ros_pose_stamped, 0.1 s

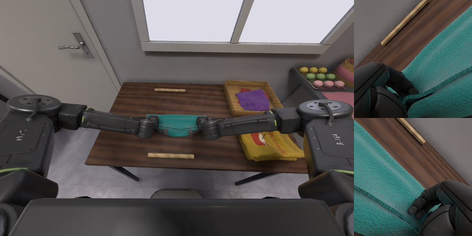R 465 -120 776, 6 0 -100, 100 0 6, 37, tips 13 17 104, 18 65 105, 4 67 105, -11 61 102, -23 62 92. L 470 114 775, 6 1 -100, -100 -1 -6, 33, tips 13 -21 104, 18 -65 105, 3 -67 105, -11 -62 102, -23 -63 92. Base. Head 0 54. Camera 126 0 1337, 59 0 -81, 0 -100 0
right_pose: {position: {x: 0.4653, y: -0.1196, z: 0.7759}, orientation: {x: 0.706, y: 0.708, z: 0.022, w: 0.021}}
right_gripper: {position: 0.0366}
right_thumb: {thumb_x: 0.0126, thumb_y: 0.0166, thumb_z: 0.1038}
right_index: {index_x: 0.0175, index_y: 0.0649, index_z: 0.1053}
right_middle: {middle_x: 0.0037, middle_y: 0.0666, middle_z: 0.1048}
right_ring: {ring_x: -0.0107, ring_y: 0.0607, ring_z: 0.1022}
right_little: {little_x: -0.0235, little_y: 0.0618, little_z: 0.0918}
left_pose: {position: {x: 0.4702, y: 0.1142, z: 0.7755}, orientation: {x: -0.710, y: 0.704, z: -0.016, w: 0.026}}
left_gripper: {position: 0.0326}
left_thumb: {thumb_x: 0.0131, thumb_y: -0.0206, thumb_z: 0.1035}
left_index: {index_x: 0.0176, index_y: -0.0649, index_z: 0.1053}
left_middle: {middle_x: 0.0034, middle_y: -0.0668, middle_z: 0.1048}
left_ring: {ring_x: -0.0106, ring_y: -0.0621, ring_z: 0.1023}
left_little: {little_x: -0.0229, little_y: -0.0629, little_z: 0.0915}
base: {forward: 0.0000, left: 0.0000, turn_left: 0.000}
head: {pan: 0.002, tilt: 0.941}

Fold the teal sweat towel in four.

right_pose: {position: {x: 0.4647, y: -0.1201, z: 0.7763}, orientation: {x: 0.706, y: 0.708, z: 0.020, w: 0.020}}
right_gripper: {position: 0.0367}
right_thumb: {thumb_x: 0.0125, thumb_y: 0.0154, thumb_z: 0.1044}
right_index: {index_x: 0.0175, index_y: 0.0630, index_z: 0.1053}
right_middle: {middle_x: 0.0037, middle_y: 0.0665, middle_z: 0.1050}
right_ring: {ring_x: -0.0107, ring_y: 0.0596, ring_z: 0.1022}
right_little: {little_x: -0.0235, little_y: 0.0611, little_z: 0.0918}
left_pose: {position: {x: 0.4694, y: 0.1148, z: 0.7757}, orientation: {x: -0.710, y: 0.704, z: -0.014, w: 0.024}}
left_gripper: {position: 0.0334}
left_thumb: {thumb_x: 0.0131, thumb_y: -0.0182, thumb_z: 0.1046}
left_index: {index_x: 0.0176, index_y: -0.0629, index_z: 0.1046}
left_middle: {middle_x: 0.0034, middle_y: -0.0662, middle_z: 0.1050}
left_ring: {ring_x: -0.0105, ring_y: -0.0602, ring_z: 0.1023}
left_little: {little_x: -0.0231, little_y: -0.0613, little_z: 0.0916}
base: {forward: -0.0001, left: -0.0002, turn_left: 0.000}
head: {pan: 0.004, tilt: 0.940}
